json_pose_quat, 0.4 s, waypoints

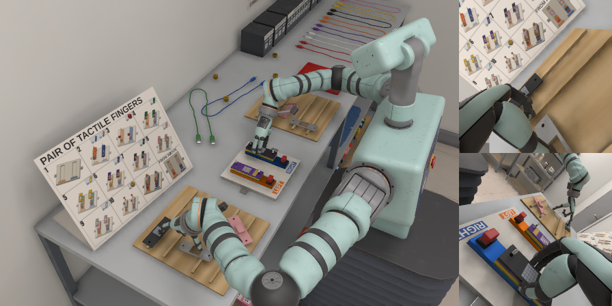R 435 -48 896, -1 4 -100, 0 100 4, 29, tips 14 19 104, 17 60 105, 3 61 105. L 458 383 879, -8 0 -100, -100 1 8, 71, tips 12 11 103, 17 -30 61, 3 -115 98. Base. Camera 15 927 1847, 36 -64 -68, -87 -50 1
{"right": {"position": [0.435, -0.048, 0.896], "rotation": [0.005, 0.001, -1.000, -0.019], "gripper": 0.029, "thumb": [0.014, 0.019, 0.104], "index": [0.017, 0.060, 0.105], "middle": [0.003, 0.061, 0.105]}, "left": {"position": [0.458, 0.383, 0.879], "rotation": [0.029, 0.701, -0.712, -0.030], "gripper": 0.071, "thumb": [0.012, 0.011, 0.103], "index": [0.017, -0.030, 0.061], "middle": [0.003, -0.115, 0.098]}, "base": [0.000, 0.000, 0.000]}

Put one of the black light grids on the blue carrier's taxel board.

{"right": {"position": [0.436, -0.048, 0.895], "gripper": 0.014, "thumb": [0.015, 0.034, 0.101], "index": [0.017, 0.051, 0.103], "middle": [0.004, 0.056, 0.104]}, "left": {"position": [0.457, 0.383, 0.894], "rotation": [0.033, 0.701, -0.712, -0.033], "gripper": 0.069, "middle": [0.003, -0.113, 0.097]}}
